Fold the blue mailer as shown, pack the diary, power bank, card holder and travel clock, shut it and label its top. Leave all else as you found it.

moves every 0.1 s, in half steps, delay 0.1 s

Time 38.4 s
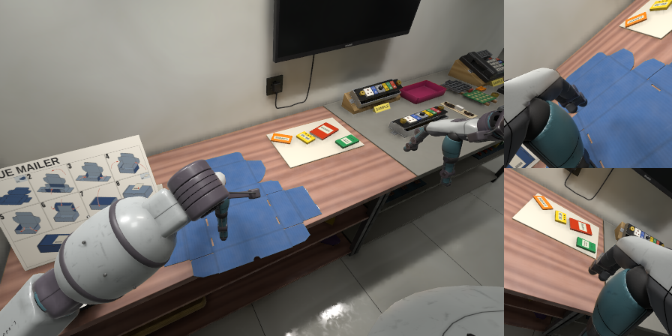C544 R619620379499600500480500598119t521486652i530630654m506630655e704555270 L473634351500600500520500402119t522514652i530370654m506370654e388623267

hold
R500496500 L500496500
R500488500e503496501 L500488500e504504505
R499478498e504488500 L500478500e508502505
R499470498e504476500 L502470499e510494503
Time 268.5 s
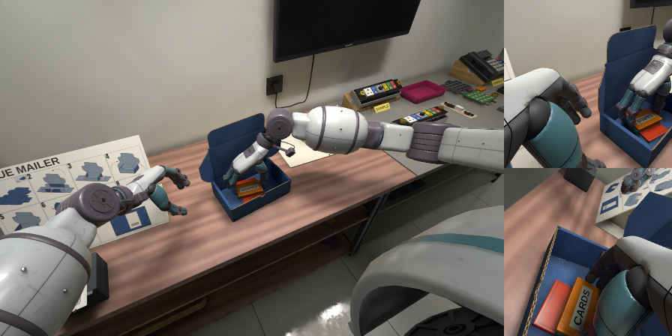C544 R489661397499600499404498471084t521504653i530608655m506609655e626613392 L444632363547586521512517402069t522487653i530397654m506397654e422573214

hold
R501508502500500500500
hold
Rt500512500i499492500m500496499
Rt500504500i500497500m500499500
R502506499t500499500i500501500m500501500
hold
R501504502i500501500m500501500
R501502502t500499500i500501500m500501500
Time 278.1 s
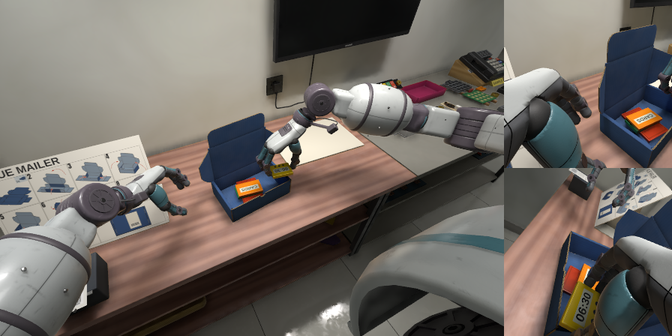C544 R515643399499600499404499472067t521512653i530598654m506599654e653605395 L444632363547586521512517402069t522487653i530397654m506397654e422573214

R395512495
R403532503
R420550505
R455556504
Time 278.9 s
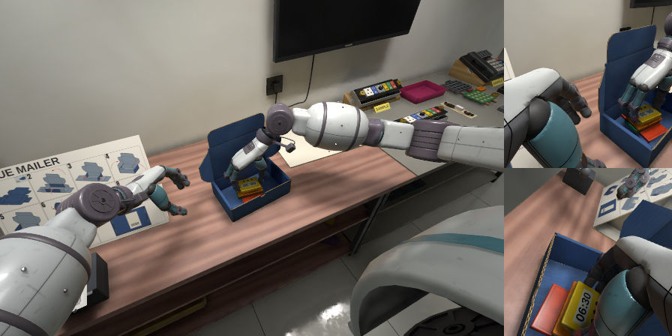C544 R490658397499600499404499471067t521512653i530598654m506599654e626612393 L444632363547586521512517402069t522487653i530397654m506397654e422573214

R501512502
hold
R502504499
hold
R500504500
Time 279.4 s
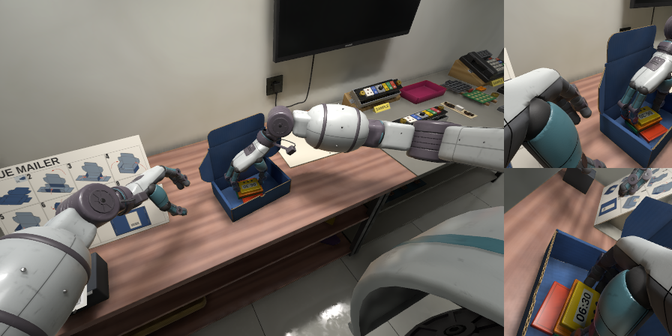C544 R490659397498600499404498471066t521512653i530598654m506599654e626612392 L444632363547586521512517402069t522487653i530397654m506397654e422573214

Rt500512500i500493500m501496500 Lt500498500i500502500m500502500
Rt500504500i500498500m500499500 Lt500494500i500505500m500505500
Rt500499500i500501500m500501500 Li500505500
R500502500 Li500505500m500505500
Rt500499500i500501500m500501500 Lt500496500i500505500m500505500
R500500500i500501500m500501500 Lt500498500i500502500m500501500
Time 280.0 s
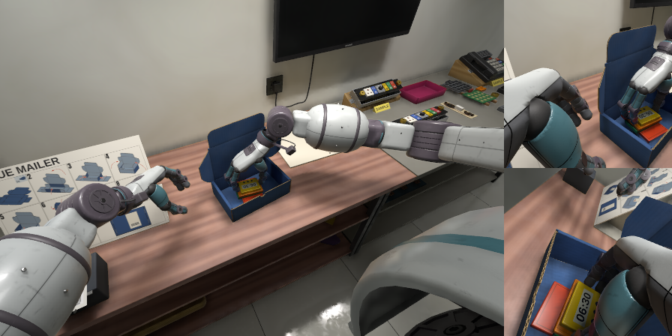C544 R490659397498600499404498471070t521510653i530600655m506600654e626612392 L444632363547586521512517402059t522482653i530402654m506402654e422573214

R502494499t500497500i500503500m500503500 Lt500487498i500508499m500504499
R503472501t500494500i500508500m500509500 Lt500499500i500501500m500501500
R503450501t501495500m500508500 Lt500494500i500505500m500503500
R512442498t501499500m500505500 Lt500505501i500498501m500500501
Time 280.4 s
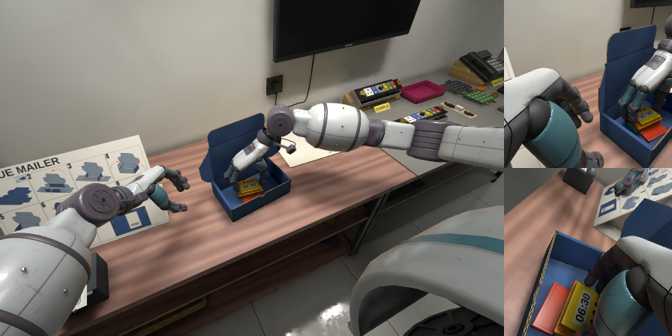C544 R490655397498600500404498471079t521506653i530605655m506606654e626610394 L444632363547586521512517402047t522475653i530408654m506406654e422573214

R528448494t501504500i500497500m500497500
R541456491496504501500t500508500i500493500m500492500
R553464488491508504500t500510500i500489500m500489500
R570466486482514505500t500511500i500490500m500489500
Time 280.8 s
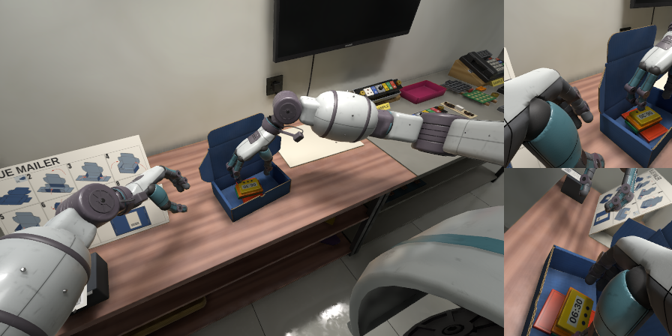C544 R497645396498600498404497473073t522510653i530603655m506603654e635608395 L444632363547585521512517402051t522478653i530406655m506406655e422573214

R584464491479522506500t500510500i500495500m500495500e599498490
R593472508476532509500t500503500i500497500m500496500e617502481
R595482526472542511500t500503500m500499500e625508468 L501498502
R596492534470546511500t500501500i500498500e627508458 L497494514501508504500
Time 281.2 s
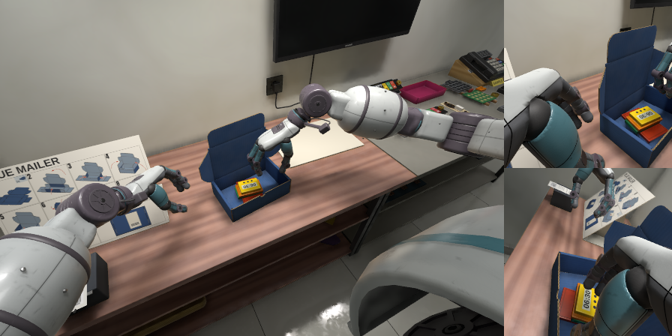C544 R514638395490598484401489494056t522519653i530596655m506595654e659609391 L444632363547585521512518402051t522478653i530406655m506406655e422573214

R594490539471548513500t500512499i500492499m500496499 L492488529505516507500
R585492549470544516500t500502500i500499500m500499500 L487486544508524510500
R575490562470540518500i500501500 L484480553509528512500
R560486578472536521500m500502501 L483476558509530514500
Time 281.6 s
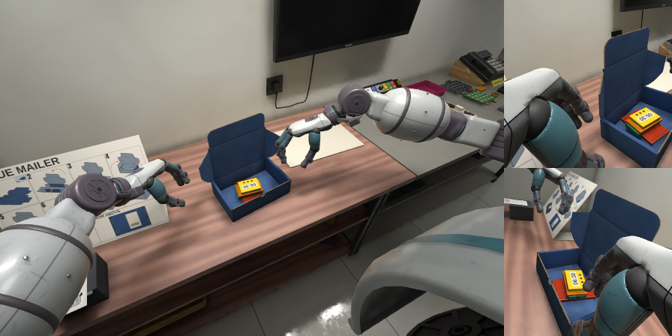C544 R533635404472591469406481530046t522525653i530591654m506593654e683609381 L442629369545587519498522403052t522478653i530406655m506406655e423584224

R547484591474532523500 L483478558511530513500
R527482594484524519500m500501500 L483478558511530513500
R504478590494512513500 L485478555509528514500
R472474583510494503500e443498537 L500484551506520511500
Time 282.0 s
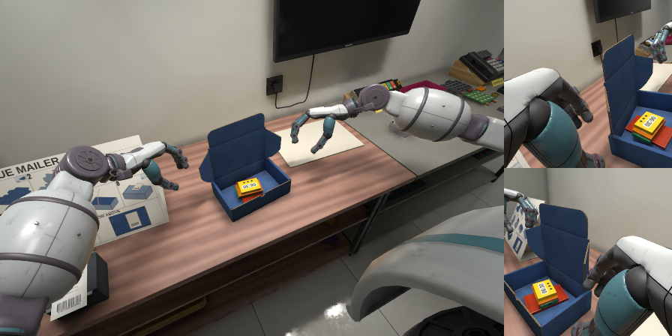C544 R540631420454581463417475550052t521522653i530594654m506594655e688609377 L438625380541589517478528407052t522478653i530406655m506406655e424593237

R446470576521480494500e411488559 L518492547505512507500
R428470557524478491500e401484559 L533496543501506504500e504508545
R421476534521482492500e407486548 L543498539e503506537
R415486500e422494532 L549498539e506508534
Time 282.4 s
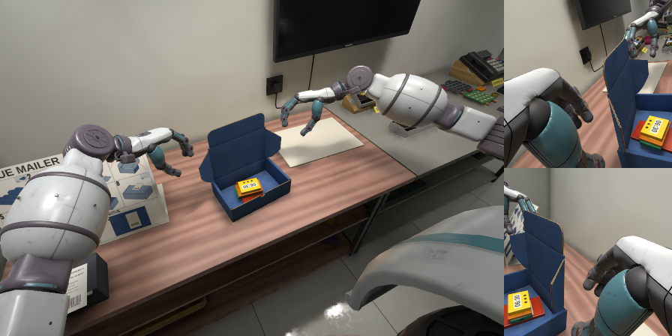C544 R529624437459586468412471537052t521522653i530594654m506594654e667607389 L442622392538591515466529411052t522478653i530406655m506406655e425597253

R413498473506498498500 L548500537e508512533
R425498466 L539498530e506510528
R445500474 L527500522e505506518
R471500485 L515500511
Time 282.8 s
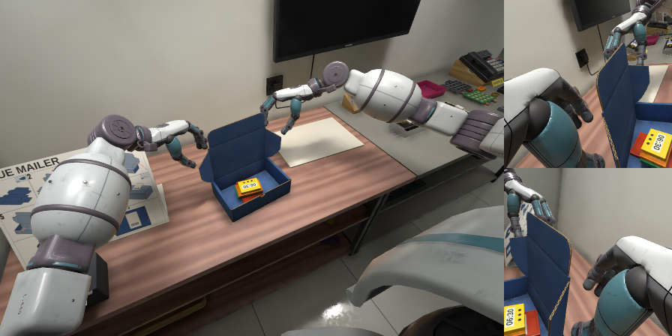C544 R512624433461587470410472533052t522522653i530594654m506594654e655608393 L451623399538591515466529411052t522478653i530406655m506406655e427599259

hold
hold
hold
hold
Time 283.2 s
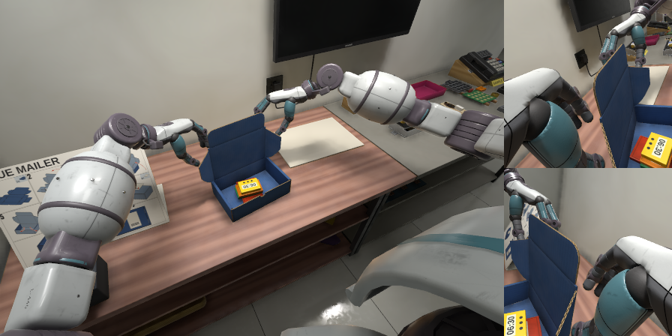C544 R510624432461587471410471533052t522522653i530594654m506594654e655608393 L453622400538591515466529411052t522478653i530406655m506406655e427599259

hold
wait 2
L499500498
hold
hold
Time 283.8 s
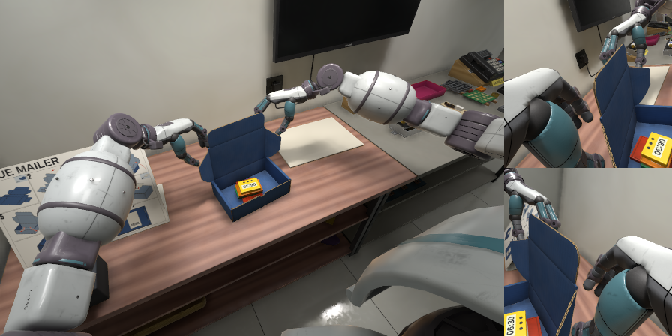C544 R510624432461587471410471534052t522522653i530594654m506594654e655608392 L453622400538591515466529411052t522478653i530406655m506406655e427599259

hold
R502500495494512502500 L503502497500484494500
R507498489491526505500 L507504491497468486500
R509496484489532506500 L509504484495462482500
R506496483489530506500 L511500483496462484500
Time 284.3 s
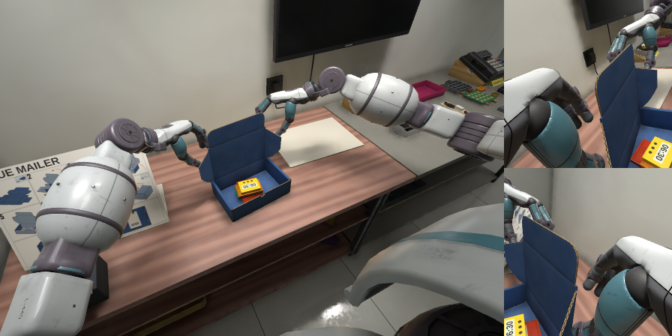C544 R510624431457586472414471543052t522522653i530594654m506594654e658609391 L453623399541589519478530407052t522478653i530406655m506406655e426599254

R497500480 L517504487498462484500
R487502477 L524506491499464485500
R480500480500490500500 L529504498500480489500
R477502479498480501500 L534502504502500493500
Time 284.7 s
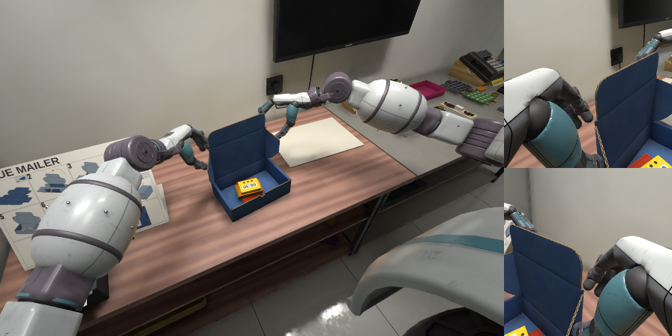C544 R509623426451583473421471554052t521522653i530594654m506594654e660612389 L458623397544585530510528405052t521479653i530406655m506406655e425596243

R476502481498474501500 L535502513500516496500
R478502483499476503500 L534502515500524496500
R486500490499486503500 L521500511501518497500e504510526
L510500503t503499500
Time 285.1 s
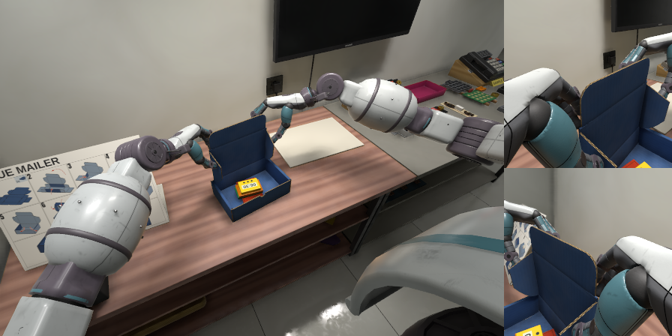C544 R504623422456582465413471540053t520521653i530594654m506594654e655612390 L465623399550583525500529404053t520479653i530406655m506406655e427600249

R500498500500500500500
Rt502501500
R499500498 Lt504498500
R501502497500500500500 L502502499500500500500
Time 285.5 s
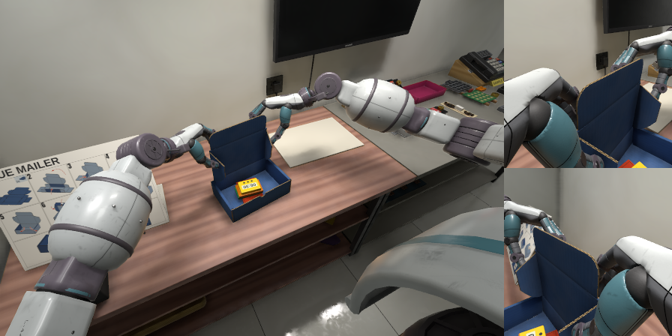C544 R504623422456582464413471540053t521521653i530594654m506594654e654612390 L465623398550583524498529404053t520479653i530406655m506406655e426599249

R505506490504496500500t502502500 L508504493503504503500
R508510482507492502500 L515508484507508506500t504498500
R513514472511490502500e519502493 L521512475507510508500
R515516466514488503500 L523516470508512510500
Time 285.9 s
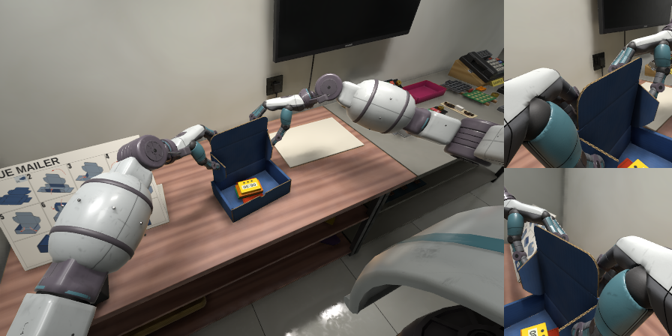C544 R505624420457583465412469536052t521521653i530594654m506594654e655613390 L466624397549583525495531405052t521479653i530406655m506406655e426600247

R514520465514486503500 L523520470509514512500
R515524466513486501500 L524524472507514512500
R514524469513486499500 L522524473506512511500
R515528471511488500500 L520526473506512511500
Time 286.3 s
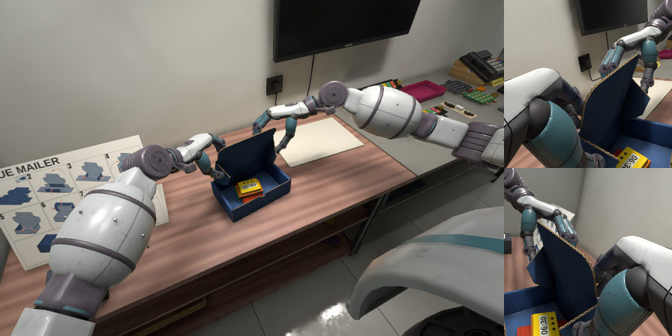C544 R509628413458586471410464524051t521522653i530594654m506594654e660614388 L471628391544586525483536408051t522478653i530406655m506406655e427600243

R513528472511488502500 L521530475506510511500t502499501
R513530473512490504500t502500501 L521530475508510510500
R513532473513490506500 L517532477510510509500
R512532476511490507500 L516532479512510508500
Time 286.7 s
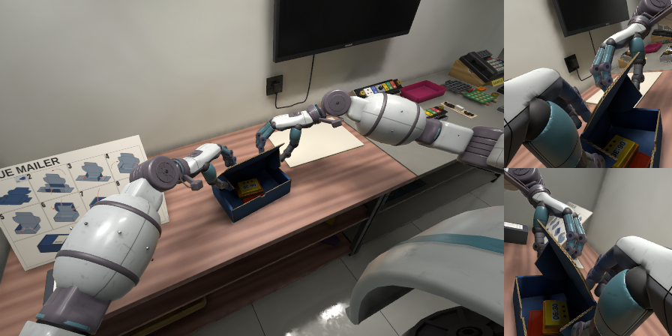C544 R512634407459588475409461513052t521522653i530594654m506594654e664616385 L474634386539588526472539412051t522478654i530406655m506406655e428601238

R509526484508490505500t502500500 L513528482510510505500t502499500
R505520490506492504500 L507520489507508502500
R502512495 L503510497503504501500
L502506499
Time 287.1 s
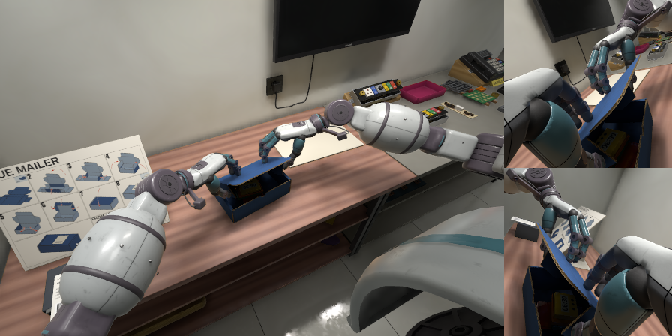C544 R514639404457588479410457503053t521521654i530594654m506594654e667619381 L477639382537588530465544417052t522478654i530406655m506406655e429604234

Lt501498500
Rt502502499 Lt501498499
R503496501t502500499i501502500m500502500
R514482510t502496499i501506500m500506500
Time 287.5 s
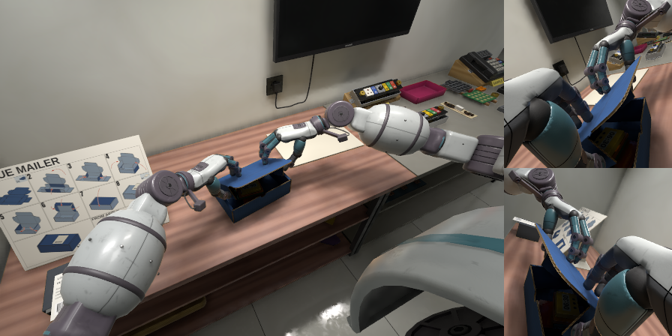C544 R514640403457588479410456503054t521520653i530594654m506594654e667620381 L477640382537588530464543418052t522479654i530406655m506406655e430604234

R526464518499504498500t503492500i501511500m500509500 Li500500499
R524446519500520494500t502489500i500511500m500509500 Lt500498500
R515438511499536487500t499493500i499506500m500506500
R507432506499544485500
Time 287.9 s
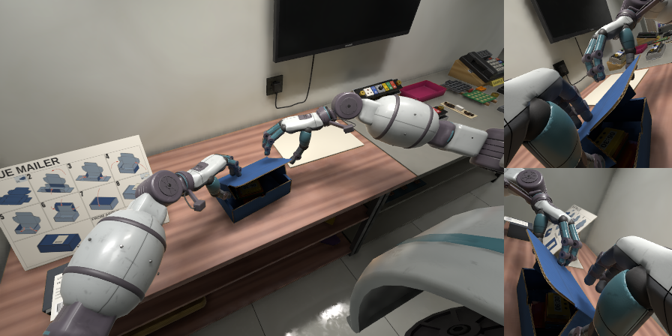C544 R519630407459590484409461515075t523510653i530606654m506604654e672613383 L477640382537588530464543417053t521479653i530405654m506406655e430604234

R501430504499548485500
R495436498499550485500
R484448491499550485500 Li500502501
R462476474499550485500e414522516
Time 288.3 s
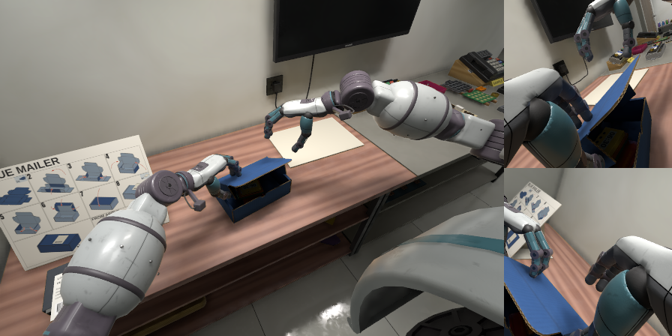C544 R519618407464593495415470544075t522510653i529606654m506605654e671611386 L477640382537588530464543417053t521478653i530405654m506406655e430604235

R441498456498550484500e381534513
R430510445500550483500e357538507
R433510446501548485500e351530501 Li501502500
R446508454501540487500e373518499
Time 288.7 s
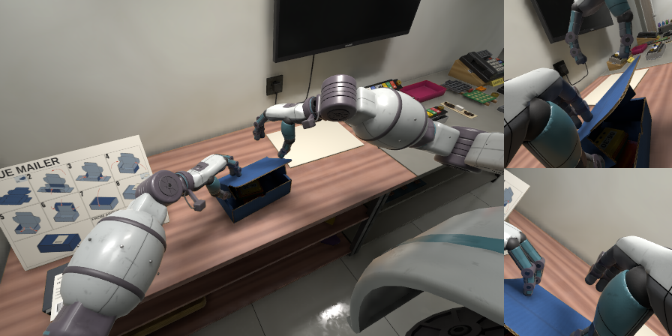C544 R506618398476597506437480575075t522510653i529606654m506605654e641619388 L477640382537588530464543417053t521479653i530405655m506406655e430604234

R462510467500528489500 L496498500t501500500i500500499m500498500
R482522481496514491500 L477488496t501502500i500498500m500496500
R496536491493504492500 L456482502496502501500t500503500
R505550492493500494500 L445484540481506507500t500503500i500498500e501514566
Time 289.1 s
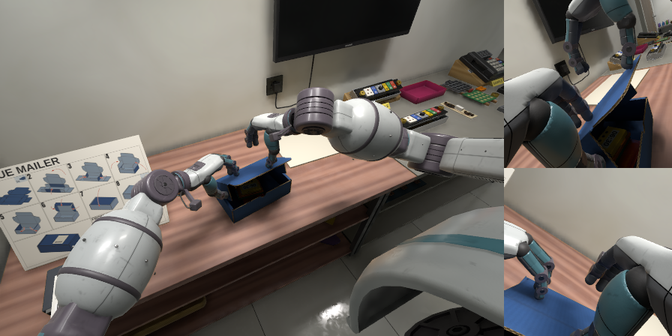C544 R501621393483598507447485583075t522510653i529606654m506605654e629621387 L473639381537588529464543417056t522480653i530404655m506403655e429603234

R508562486493498494500 L448490584466508513500t499502500e518544637
R511568485t500500501 L459496607463512521500e537554676
R513564484 L477502607473518525500e546542677
R514564482t499500501 L512510598497528531500e545524646
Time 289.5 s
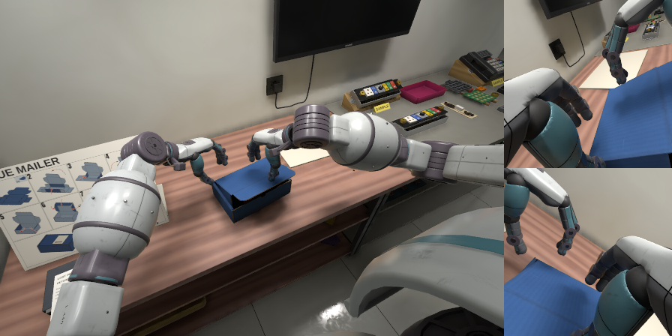C544 R503633390486599503446490583075t522510653i529606654m506605654e631625384 L463638397530595507454521414060t522482653i530402655m506402655e433610257

R512560481 L542520589517538534500
R508546486 L553526583527542532500
R505536492 L550540571528538524500
R501520497t500499499 L543568546524528502500
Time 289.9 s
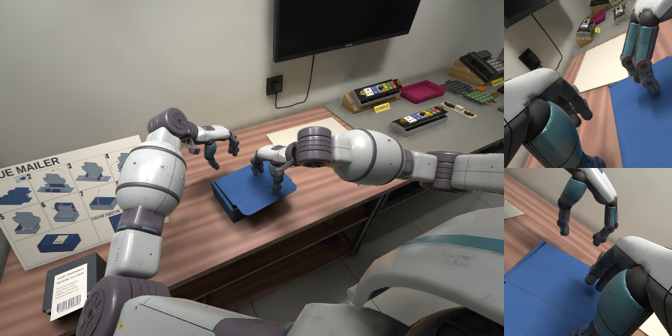C544 R505644387486599503446490583074t521511654i529606654m506605654e637630379 L470643416511599513429517432060t521482653i530402655m506402655e442615283

R500508500 L535586519518518480500
Rt500499499 L526580505513512473500
L518556502509508479500
L511528502
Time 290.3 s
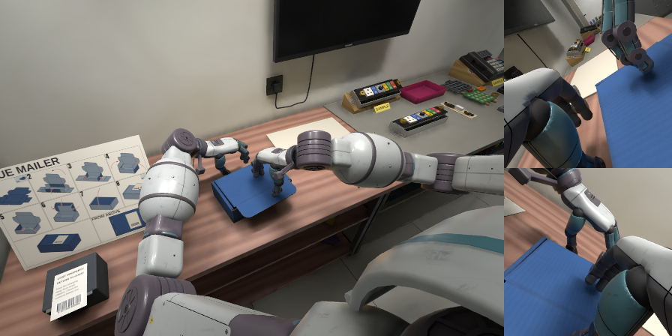C544 R505646386486599503446490583075t521510653i529606654m506605654e638631378 L478659421525594523423534445060t521482653i530402655m506402655e451624287

hold
hold
hold
R504510494495500498500 L502500495
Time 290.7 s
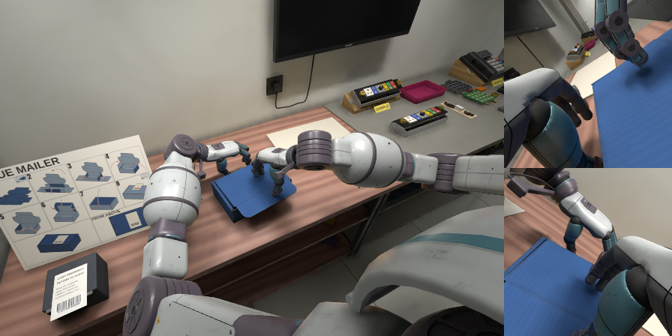C544 R505646387486599503446490583075t521510653i529606654m506605654e638631378 L479661421527593524424536446060t521482653i530402655m506402655e454626288

R507520491492500495500t500500501e503500501 L507500489
R508524488501500502500 L510502486
R507520491516500509500t500499501 L508500488
R507518489525500516500 L506500493
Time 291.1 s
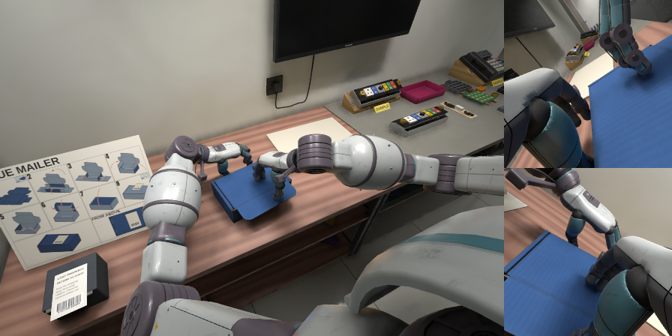C544 R507650385485599505446488583074t522511654i529606654m506605654e641633376 L480661418527593524424536446060t521482653i530402655m506402655e453628285

R505518492531500520500
R506524493534500521500 L500502500
R503524497532500522500e546522468
R502520495523498517500t500499499i500498500
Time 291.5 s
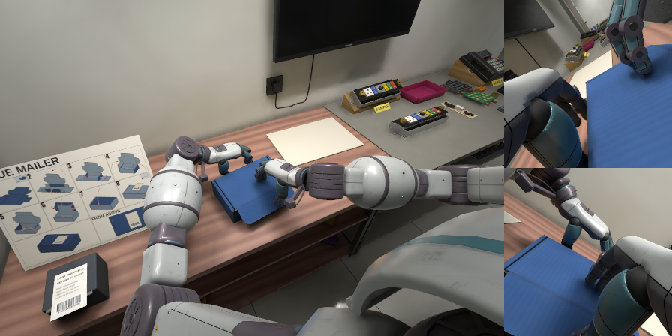C544 R507652384471592526450462578075t521510654i529606654m506606654e649637370 L481661418527593524424536446060t521482653i530402655m506402655e453628285

R504514494514498510500t500505500i500494500m500498500
R504512494510500505500t500499499i501500500m500501500
R502508495508500505500t500498500i500502500m500501500
Rm500501500
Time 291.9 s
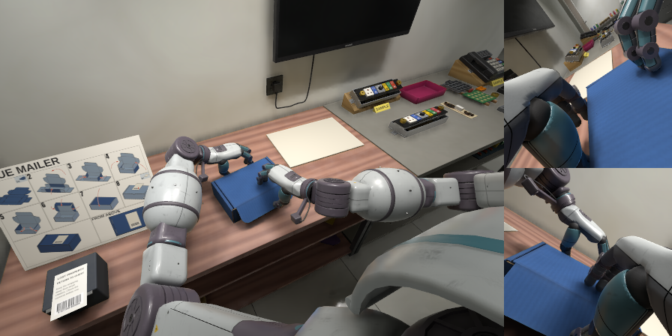C544 R508654383467589532451455575071t522513653i530603654m506605654e652639368 L481661418527593524424536446060t521482653i530402655m506402655e453628285

R500504500t500497500
Rt500497500
Li499500500
R501504502503500501500
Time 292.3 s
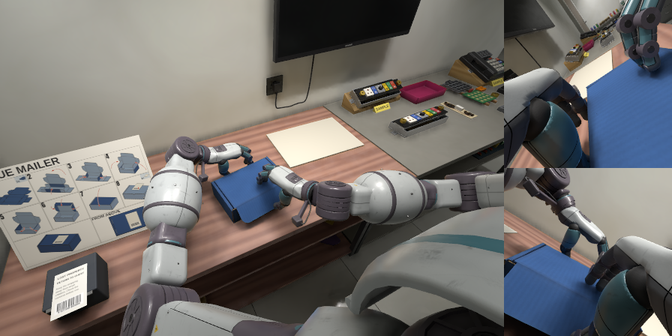C544 R508654383466588533452453574076t521510653i529606654m506606654e653639367 L481661418527593524424536446060t521482653i530402655m506402655e453628285

R501506497506500504500
R504506494508500505500
R504506494 Li501500500
hold
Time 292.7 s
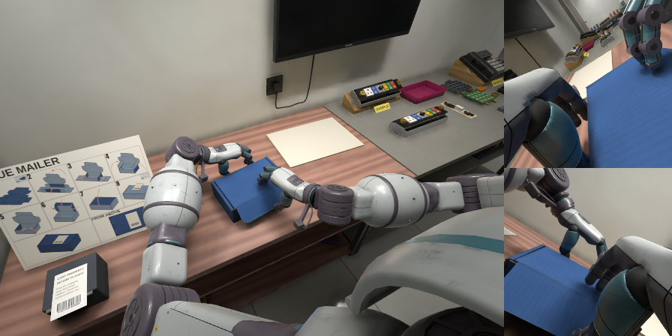C544 R509654382464586536453450572073t522512653i529606654m506606654e655640365 L481661418527593524424536446060t521482653i529402655m506402655e453628285

hold
hold
R501492502514500510500t500495500
R503480501528500517500e521506483
R502472499529498519500t500497500
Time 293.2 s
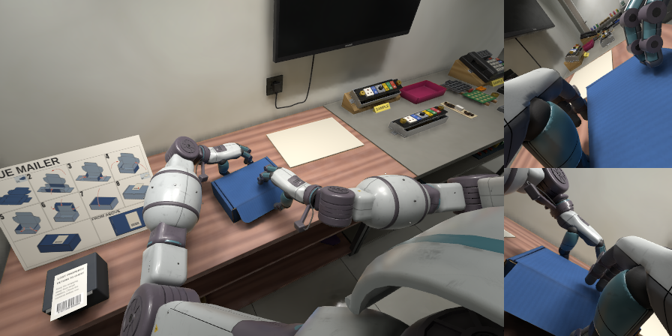C544 R509654382462584539454446570075t522510653i529606654m506606654e655641364 L480661418527593524424536446060t521482653i530402655m506402655e453628285

R499466503525498516500t499500500
R496466506520500514500t499505500
R495464508518500513500t499509501
R492464512512500510500t499511501e497496508
